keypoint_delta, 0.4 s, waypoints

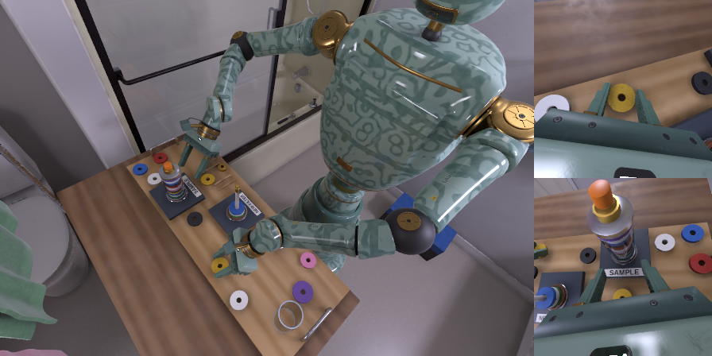R -175 656 503, -41 74 -53, -78 1 62, 62. L -57 729 227, -65 74 -16, -21 3 98, 44. Base. Camera 1597, 9 80 59, 99 -11 0

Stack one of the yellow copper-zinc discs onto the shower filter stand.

R500500500 L504473507502500494500500506 B500500500
